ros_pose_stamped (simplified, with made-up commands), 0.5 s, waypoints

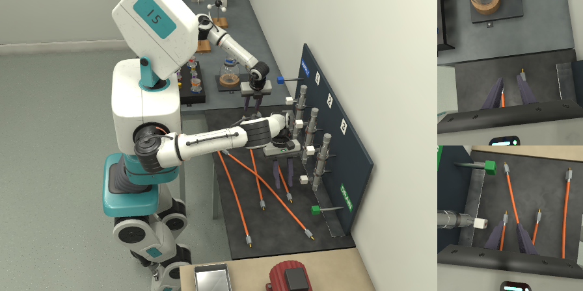R 524 -118 64, 10 -31 -94, -99 -2 -10, 36. L 494 364 64, -1 31 -95, 100 2 0, 40. Base. Camera 82 -1235 1300, 12 73 -67, 99 -14 3
right_pose: {position: {x: 0.5240, y: -0.1181, z: 0.0640}, orientation: {x: 0.697, y: -0.698, z: 0.147, w: 0.076}}
right_gripper: {position: 0.0365}
left_pose: {position: {x: 0.4942, y: 0.3643, z: 0.0636}, orientation: {x: -0.691, y: -0.706, z: -0.110, w: 0.112}}
left_gripper: {position: 0.0399}
base: {forward: 0.0000, left: 0.0000, turn_left: 0.000}

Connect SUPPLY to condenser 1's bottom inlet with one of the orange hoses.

right_pose: {position: {x: 0.5433, y: -0.1317, z: 0.0248}, orientation: {x: 0.698, y: -0.696, z: 0.148, w: 0.073}}
left_pose: {position: {x: 0.5376, y: 0.3667, z: 0.0285}, orientation: {x: -0.690, y: -0.706, z: -0.111, w: 0.112}}
